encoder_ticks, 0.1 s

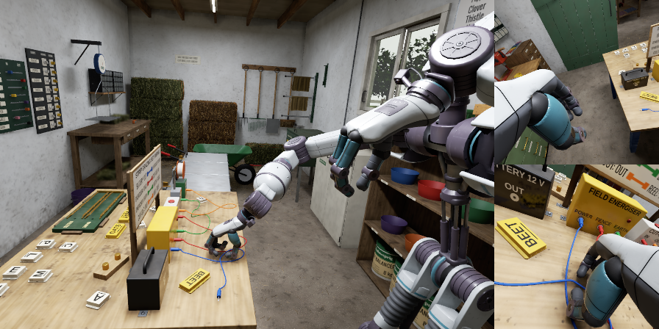R joints 74 47 -91 103 26 -65 95, 698 -182 11, 3 10 -99, 95 -32 0, 12, tips 24 36 133, 26 81 135, 9 54 93. L joints 99 80 -58 141 79 -90 77, 475 291 488, 5 -18 -98, -96 -26 0, 23, tips 21 -36 153, 30 -80 155, 6 -80 154. Torso joints 544. Base. Camera 728 751 643, -11 -96 -26, -99 10 6
2887,2579,1015,3219,2346,1305,3126,12,24,36,133,26,81,135,9,54,93,3176,2962,1391,3649,2944,1022,2925,23,21,-36,153,30,-80,155,6,-80,154,544,0,0,2048

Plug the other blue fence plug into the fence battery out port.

2897,2583,1024,3234,2360,1289,3118,12,24,36,133,26,81,135,8,54,93,3176,2962,1391,3649,2944,1022,2924,24,22,-36,153,30,-80,155,6,-80,154,544,0,0,2048
